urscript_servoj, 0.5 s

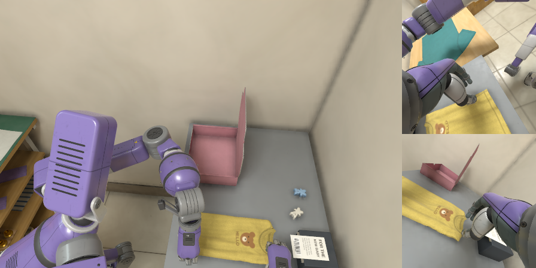R joints 106 58 -46 79 110 -71 -43, 620 -266 107, 16 26 -95, 51 80 31, 32, tips 14 24 124, 21 70 125, 4 71 125, -13 71 122. L joints 137 3 -79 95 107 -82 -19, 390 -133 108, 12 29 -95, 36 88 31, 32, tips 15 -23 124, 21 -70 125, 4 -70 125, -12 -71 121. Torso joints 243. Base. Camera 307 -447 1002, 26 62 -74, 93 -37 1
servoj([1.8469, 1.0049, -0.8073, 1.3769, 1.9209, -1.2353, -0.7520]) # right
rq_move(170) # right
set_thumb([0.014, 0.024, 0.124]) # right
set_index([0.021, 0.070, 0.125]) # right
set_middle([0.004, 0.071, 0.125]) # right
set_ring([-0.013, 0.071, 0.122]) # right
servoj([2.3917, 0.0556, -1.3821, 1.6534, 1.8618, -1.4373, -0.3285]) # left
rq_move(170) # left
set_thumb([0.015, -0.023, 0.124]) # left
set_index([0.021, -0.070, 0.125]) # left
set_middle([0.004, -0.070, 0.125]) # left
set_ring([-0.012, -0.071, 0.121]) # left
set_torso([0.243])
set_base([0.000, 0.000, 0.0000])

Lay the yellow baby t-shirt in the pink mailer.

servoj([1.8471, 1.0040, -0.8075, 1.3793, 1.9198, -1.2336, -0.7501]) # right
set_thumb([0.015, 0.023, 0.124]) # right
set_middle([0.004, 0.070, 0.125]) # right
set_ring([-0.013, 0.070, 0.122]) # right
servoj([2.3918, 0.0577, -1.3807, 1.6555, 1.8622, -1.4378, -0.3282]) # left
set_middle([0.004, -0.071, 0.125]) # left
set_base([-0.013, 0.029, -0.0258])
